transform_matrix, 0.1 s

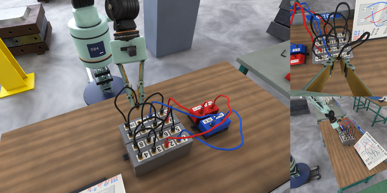R 922 25 207, 42 -9 -90, -29 -96 -4, 16. Base. Camera 1355 -116 721, -63 26 -73, 41 91 -3
matrix: 0.858 -0.291 0.424 0.922 -0.281 -0.956 -0.087 0.025 0.430 -0.044 -0.902 0.207; gripper: 0.016
base: 0.000 0.000 0.000

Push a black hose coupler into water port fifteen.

matrix: 0.830 -0.323 0.456 0.938 -0.291 -0.946 -0.141 0.017 0.476 -0.016 -0.879 0.195; gripper: 0.000
